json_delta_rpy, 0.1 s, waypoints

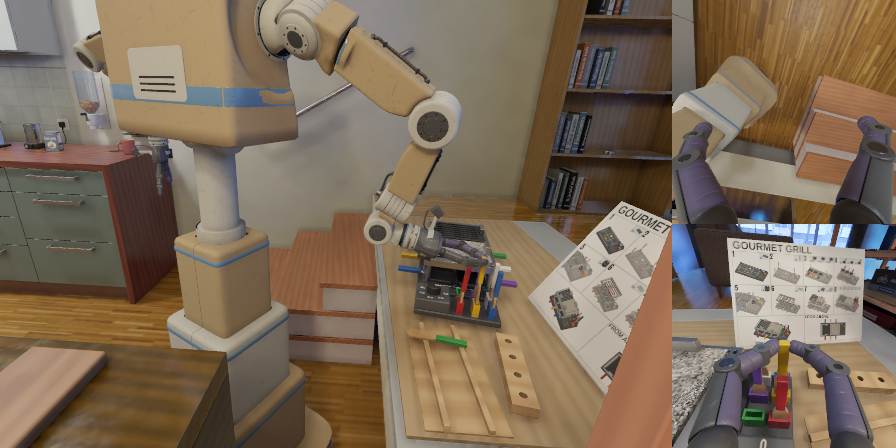R 209 -618 171, 34 -92 -20, -94 -35 1, 7, tips 0 -12 145, 0 12 145. L 105 415 179, 1 0 -100, 67 75 1, 126, tips 0 90 136, 0 -90 137. Base. Camera -570 -741 515, 78 51 -35, 56 -83 3

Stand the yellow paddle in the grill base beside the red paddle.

{"right": {"position": {"x": -0.2, "y": 0.1, "z": -3.6}, "rotation": {"roll": 0.2, "pitch": 0.0, "yaw": -0.6}, "grip": 0.00, "thumb": {"thumb_x": 0.0, "thumb_y": 20.2, "thumb_z": -10.5}, "index": {"index_x": 0.0, "index_y": -31.0, "index_z": -17.8}}, "left": {"position": {"x": -0.3, "y": -0.5, "z": 0.1}, "thumb": {"thumb_x": 0.0, "thumb_y": 1.0, "thumb_z": -1.1}, "index": {"index_x": 0.0, "index_y": 0.3, "index_z": -0.3}}}
